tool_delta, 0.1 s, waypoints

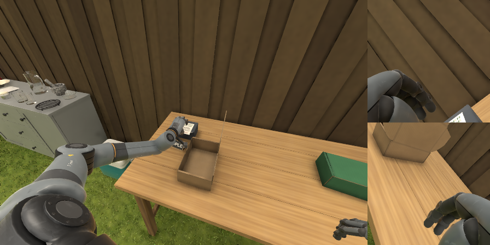R 465 512 112, -2 100 5, -26 -5 96, 63, tips 17 7 124, 27 86 125, 6 86 125, -16 86 121. L 1 536 690, 22 73 65, -24 69 -69, 36, tips 16 -21 124, 26 -73 125, 6 -73 125, -15 -73 121. Base. Head 30 36. Camera 665, 0 59 81, 100 0 0

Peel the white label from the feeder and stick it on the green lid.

R500501500500500500499t500500500i500500500m500500500r500500500 L501523532500500500501t500500500i500500499m500500500r500499500 B500500500 E499501
